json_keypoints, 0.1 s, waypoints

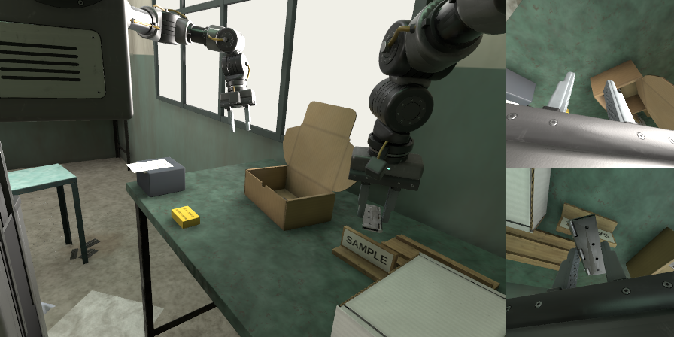R 539 -228 125, 13 12 -98, -68 73 -1, 33. L 511 328 171, -1 -34 -94, 76 -62 22, 44. Base. Camera 95 -570 372, 44 84 -33, 89 -45 6
{"right": {"points": [523.7, -241.8, 243.3, 557.4, -247.1, 125.3, 521.5, -208.7, 125.0]}, "left": {"points": [512.8, 369.3, 284.0, 535.7, 308.4, 178.2, 487.3, 348.1, 164.3]}, "base": [0.0, 0.0, 0.000]}

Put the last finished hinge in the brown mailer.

{"right": {"points": [507.5, -211.7, 243.4, 528.7, -202.4, 125.2, 512.4, -188.8, 125.2]}, "left": {"points": [512.7, 369.5, 283.9, 536.4, 308.4, 178.4, 488.2, 348.1, 164.1]}, "base": [0.0, 0.0, 0.001]}
